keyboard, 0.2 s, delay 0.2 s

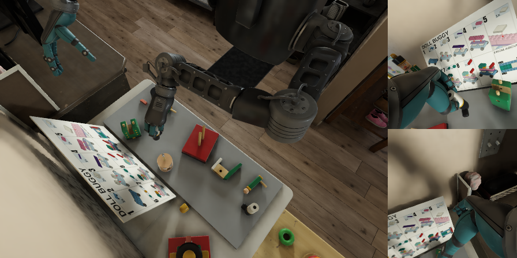R -333 473 459, 35 80 -49, -94 30 -18, 96, tips 15 -12 123, 21 106 124, 4 106 125, -13 107 122. L -122 672 368, -9 99 -5, 30 8 95, 19, tips 16 -30 124, 24 -63 125, 6 -64 125, -10 -43 56. Base. Camera 817, 1 88 48, 100 -2 0

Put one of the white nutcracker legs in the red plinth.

L> d17 r14 s2 k2 e8 j1 x15
